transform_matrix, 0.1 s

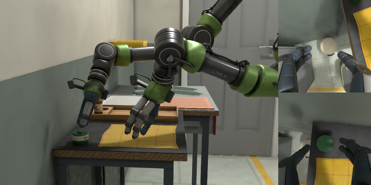R 662 158 863, 33 9 -94, 26 -97 0, 76, tips 0 -47 146, 12 46 147, -12 45 147. L 453 300 898, 42 16 -89, -20 -94 -26, 68, tips 0 43 145, 12 -42 146, -12 -42 146. Base. Camera 316 1102 1154, 16 -97 -19, -99 -17 -1
right matrix: 0.908 0.258 0.329 0.662 0.243 -0.966 0.088 0.158 0.340 0.000 -0.940 0.863; gripper: 0.076; thumb: 0.000 -0.047 0.146; index: 0.012 0.046 0.147; middle: -0.012 0.045 0.147
left matrix: 0.884 -0.199 0.422 0.453 -0.290 -0.944 0.161 0.300 0.366 -0.265 -0.892 0.898; gripper: 0.068; thumb: 0.000 0.043 0.145; index: 0.012 -0.042 0.146; middle: -0.012 -0.042 0.146
base: 0.000 0.000 0.000

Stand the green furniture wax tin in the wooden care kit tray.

right matrix: 0.909 0.259 0.328 0.668 0.241 -0.966 0.093 0.157 0.341 -0.006 -0.940 0.841; gripper: 0.067; thumb: 0.000 -0.043 0.146; index: 0.012 0.041 0.147; middle: -0.012 0.040 0.147
left matrix: 0.884 -0.199 0.422 0.454 -0.290 -0.943 0.161 0.300 0.366 -0.265 -0.892 0.898
